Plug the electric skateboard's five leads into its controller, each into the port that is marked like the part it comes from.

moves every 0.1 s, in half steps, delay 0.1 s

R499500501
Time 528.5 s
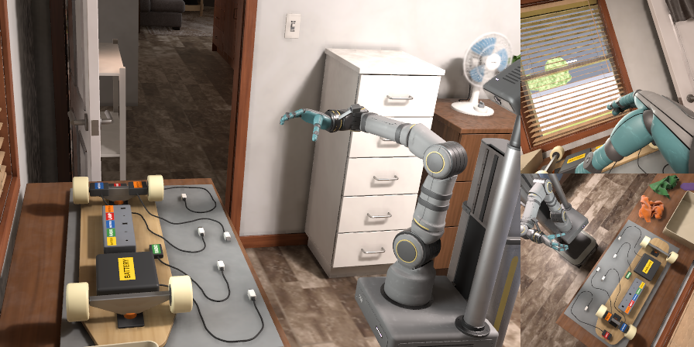C522 R538626642454528416413465535081t513490603i518589604m503590605e630630613

R499496501
R499486501e500486500
R497468500e500468500
R497450500e500452500
R499436499e500444500
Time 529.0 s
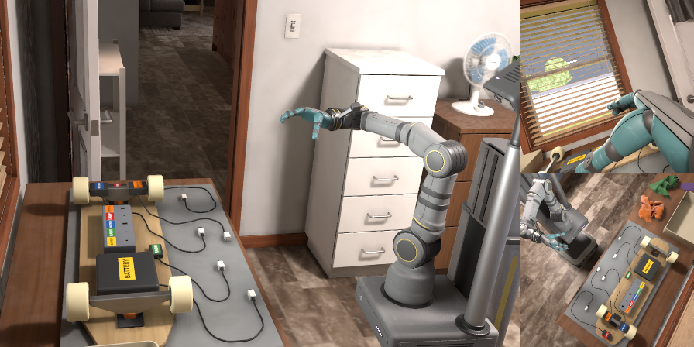C522 R538624643454528416413464535081t513490603i518589604m503590605e630628613

R500434500e500442500
R500434500e500442500
R499440501e500442500
R497442500e500442500
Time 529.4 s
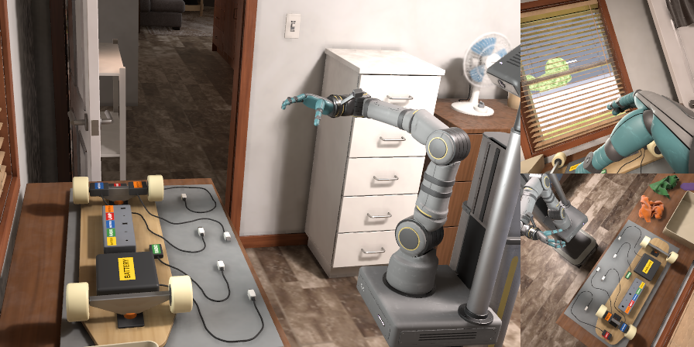C522 R538614642454528416413465535081t513490603i518589604m503590605e630619613

R497444500e500442500
R497442500e500442500
R499442501e500442500
R499444501e500442500
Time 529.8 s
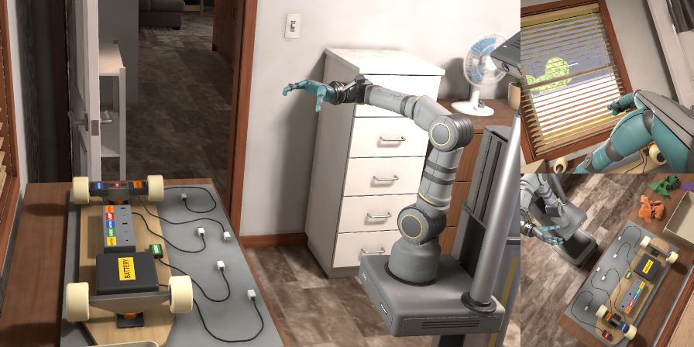C522 R538604642454528416413464535081t513490603i518589604m503590605e630610613

R499450501e500442500
R497464500e500450500
hold
hold
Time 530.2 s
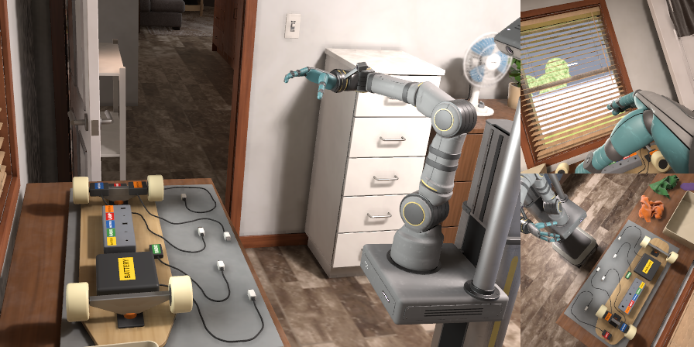C522 R538596642454528416413464535081t513490603i518589604m503590605e630600613

hold
hold
B501499500
B505493502
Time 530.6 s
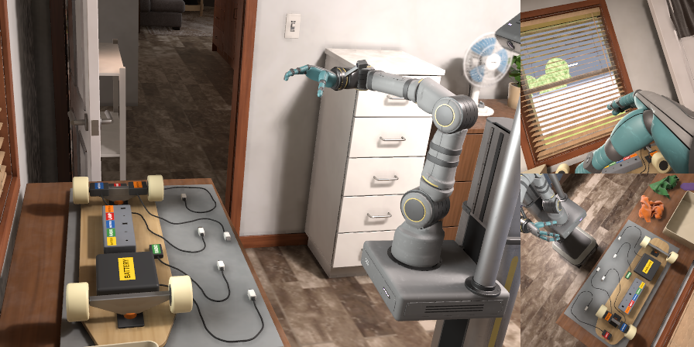C522 R537595642454528416413464535081t513490603i518589604m503590605e630599613

B513484505
B522473507
B530464510
R496500504 B537456512
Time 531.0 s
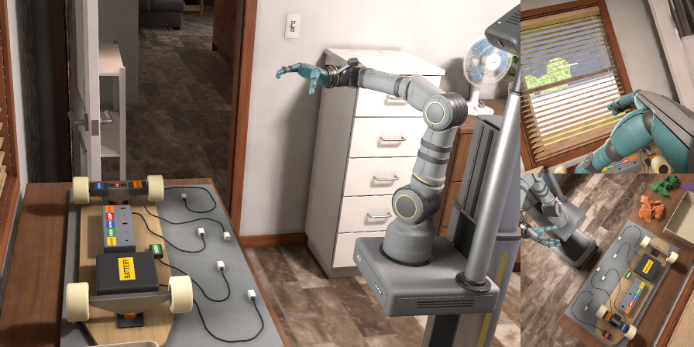C522 R530595647455528415413464534081t513490603i518589604m503590605e624599618

B541451514
B543449514
B543448514
B542450514
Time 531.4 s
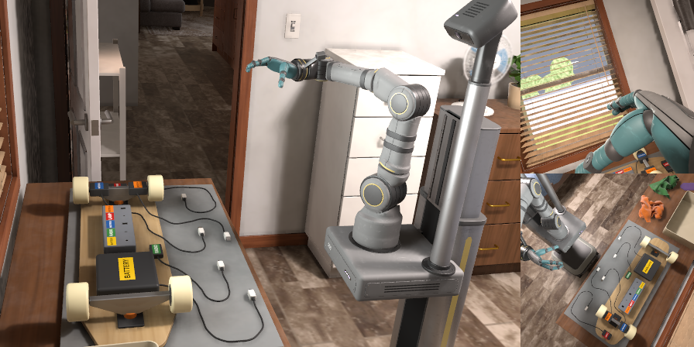C522 R509595660459528413412464531081t513490603i518589604m503590605e606599633

B539454513
B533461511
B526469508
B518478506
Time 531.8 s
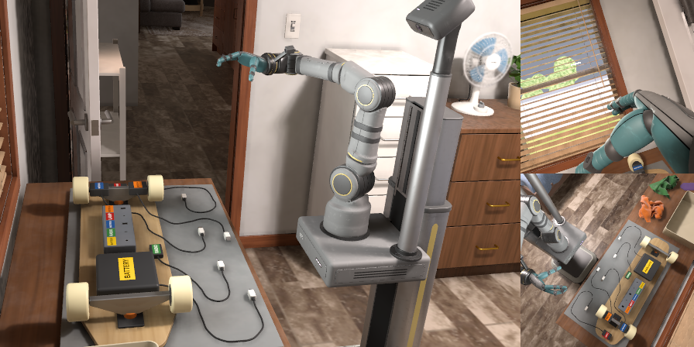C522 R490595671462528412411465527081t513490603i518589604m503590605e586599648

B509488503
hold
hold
hold
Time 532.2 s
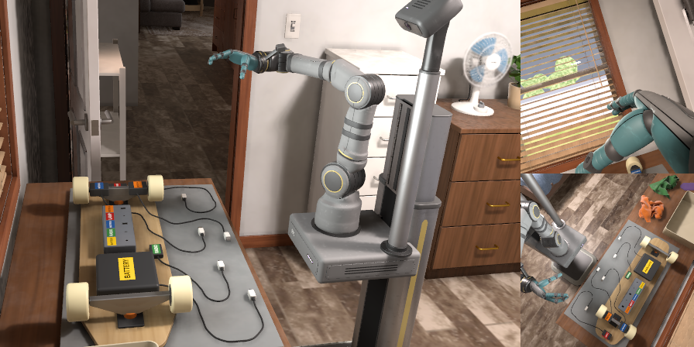C522 R486595673463528412410465527081t513490603i518589604m503590605e580599653

hold
hold
Rm500498500
Ri498500500m500483498
Ri496500500m500460486
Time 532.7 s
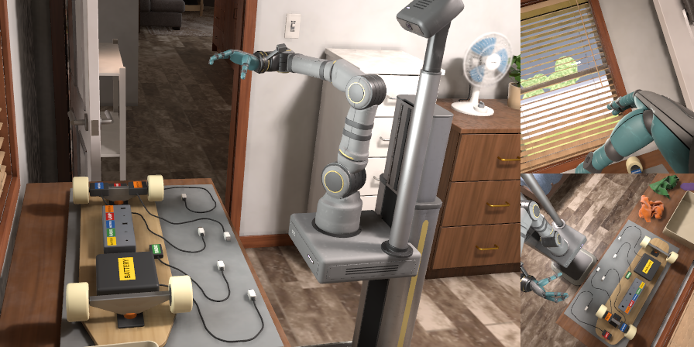C522 R486595673462528412410464527081t513490603i518589604m503589605e580599652

Ri496500500m501453466
Ri497500500m502466461
Rm502486472
hold
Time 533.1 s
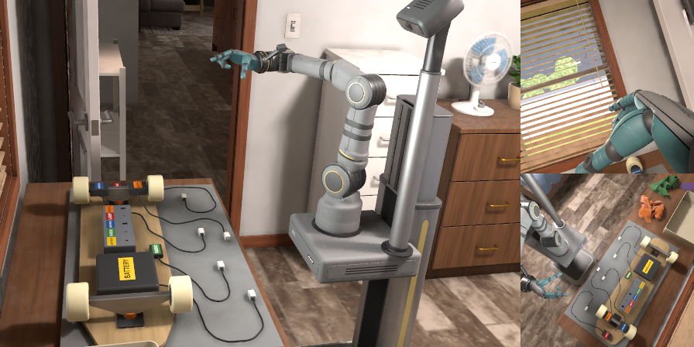C522 R486595673462528412410464527062t513490603i514589604m504540575e580599652

Rm500499496
Rt500501500i500499500
Rt500506501i500494501
R497496500t500512501i500489501
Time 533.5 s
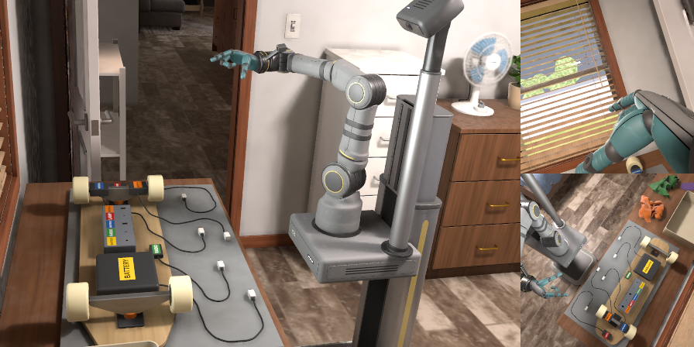C522 R486595673462528412410464527059t513490603i513588604m505536563e580599652

Rt500515501i500485501
Rt500513500i500486500
Ri500497500
Rt501516499i501485499m500500498
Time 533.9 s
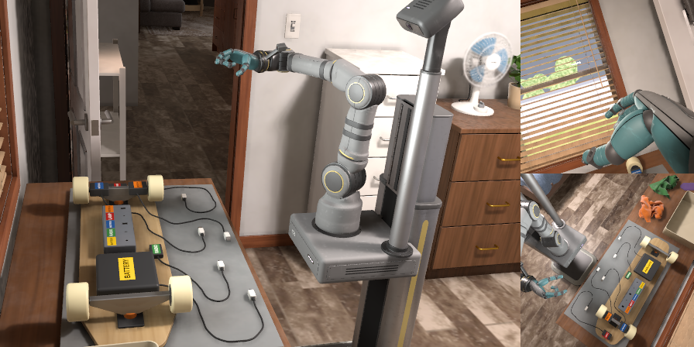C522 R486594673462528412410465527035t513506605i513571605m505536563e580599652

Rt500504500i500497500m500500499
Rt500513499i500487499
Rt499497500i499503500m500500501
hold
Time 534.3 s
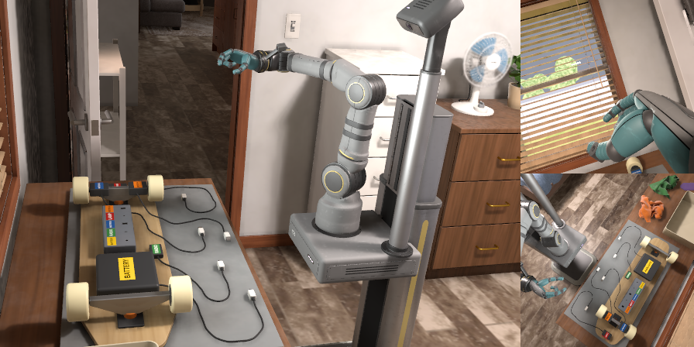C522 R486594673462528412410464527020t513517604i513562605m505536562e580599652

hold
Ri500503500
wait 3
R496502498
R492508494500496494500
R485518481501492489500
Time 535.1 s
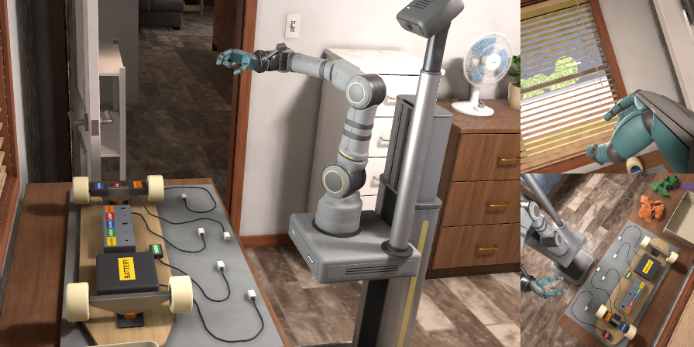C522 R486594673462528412410464527028t512512604i513568605m505536562e580599652

R478534466501484480500
R470550449503478470500
R464568433505472461500
R462584416508466452500
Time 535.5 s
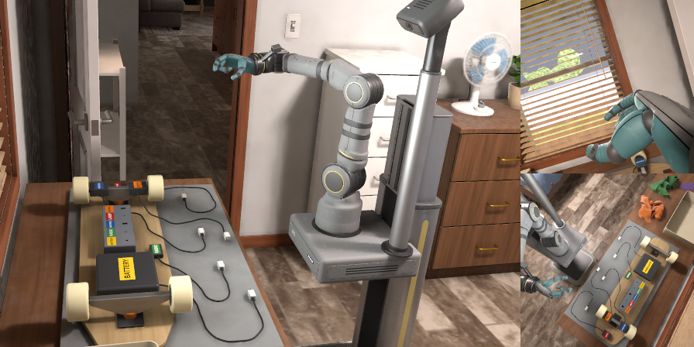C522 R483599668471531410406472520028t512512604i513568605m505536562e578599654

R462598399513462445500
R466612385518458440500
R475626371527456435500
R484638360537454431500
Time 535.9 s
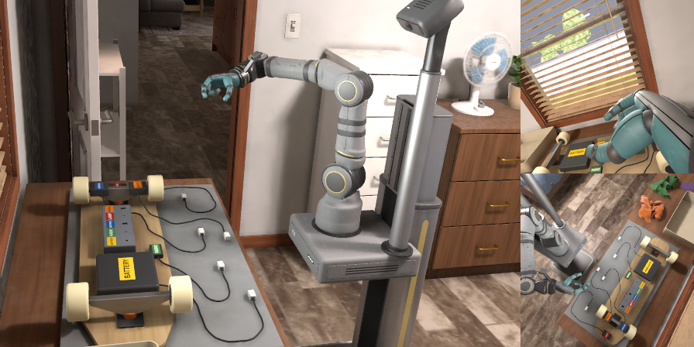C522 R478614653500541409400500500028t512512604i513568605m505536562e572598657

R497646354547452430500e424512496
R511650352558452433500e419516476
R526656350571452438500e417520454
R537664345585452445500e420526432
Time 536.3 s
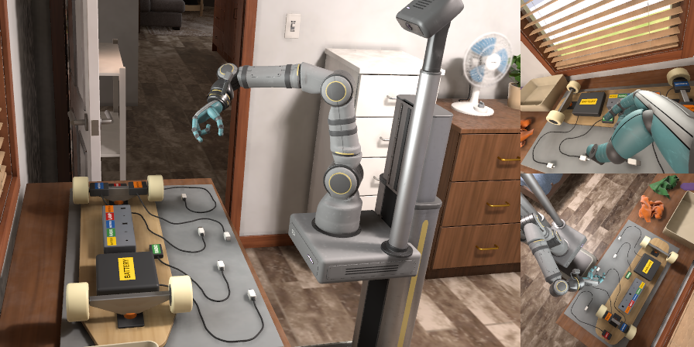C522 R478636633539551423410538480028t512512604i513568605m505536562e561600659

R546652358591454460500e432530419
R552640369595456473500e445534407
R555628377597456490500e460538393
R554616381597456506500e479542384
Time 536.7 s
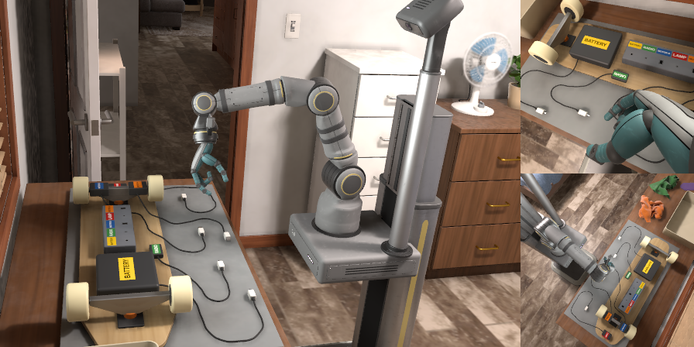C522 R486662610570563467430569485028t512512604i513568605m505536562e549604647

R552600385592456521500e499546380
R551584386585456537500
R551566386576454547500
R551552383565454557500
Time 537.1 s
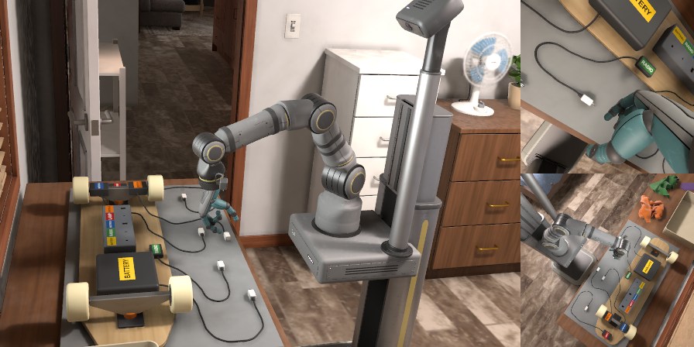C522 R494679594567572520426567505028t512512604i513568605m505536562e546612629

R552538382554454562500
R554526384541456563500
R558516388531456561500
R557508397521460556500
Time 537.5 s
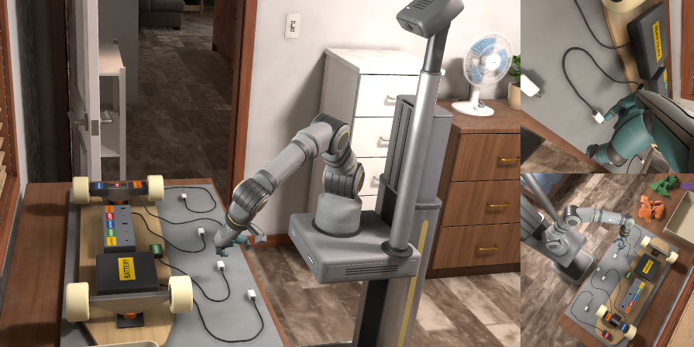C522 R502687576533575557408539502028t512512604i513568605m505536562e555619612

R558504407516462550500
R555500420509468543500
R547498436507472534500
R536498454502480526500
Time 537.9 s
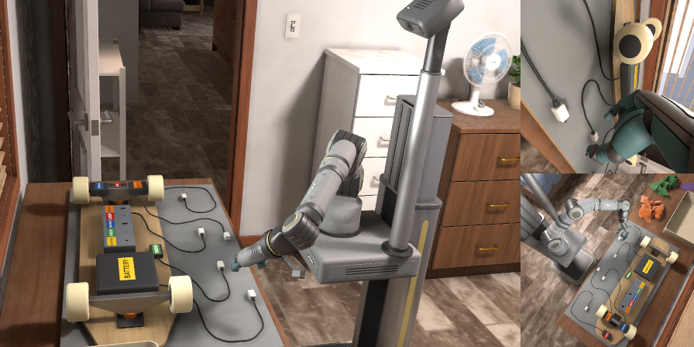C522 R510688560497573569402511484028t512512604i513568605m505536562e565625604

R523498471501486516500
R511500485
hold
hold
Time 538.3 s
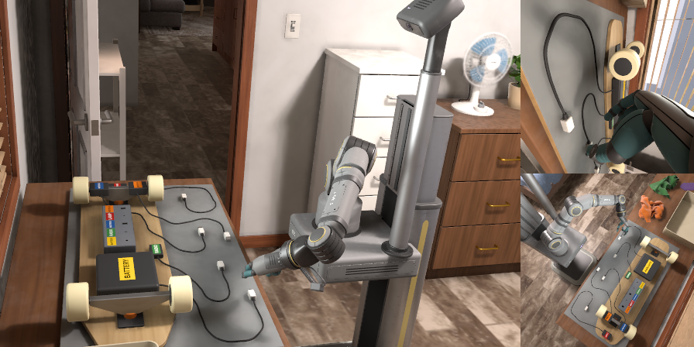C522 R514688554482571568403500475028t512512604i513568605m505536562e570628602

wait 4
R500498503
hold
hold
hold
R496510504t501504500i500497500
R494524505t501506500i500495500
